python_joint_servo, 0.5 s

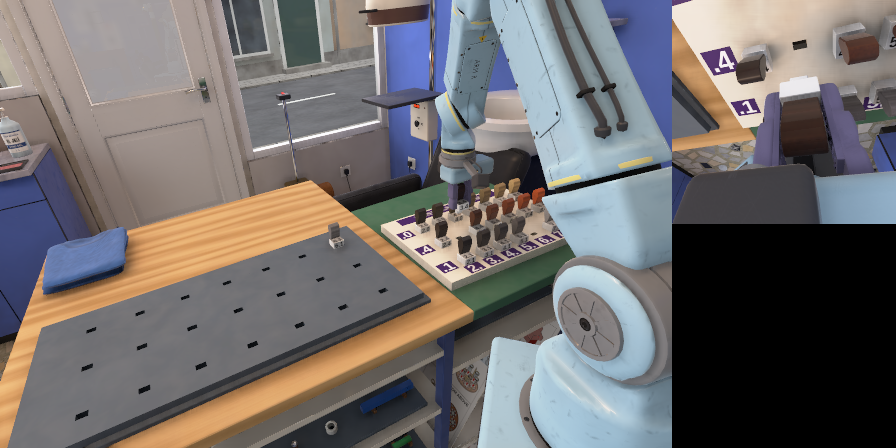R joints 50 32 -14 113 3 41 -42, 290 -403 114, 1 0 -100, -67 -75 0, 25. Torso joints 572. Base. Camera 178 362 495, 41 -78 -48, -91 -41 -10
arm.servo_j([0.868, 0.565, -0.247, 1.979, 0.053, 0.718, -0.731])
arm.gripper.move(0.025)
torso.move(0.572)
base.move(0.000, 0.000, 0.000)

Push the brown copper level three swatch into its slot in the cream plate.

arm.servo_j([0.881, 0.598, -0.242, 1.978, 0.065, 0.689, -0.734])
arm.gripper.move(0.000)
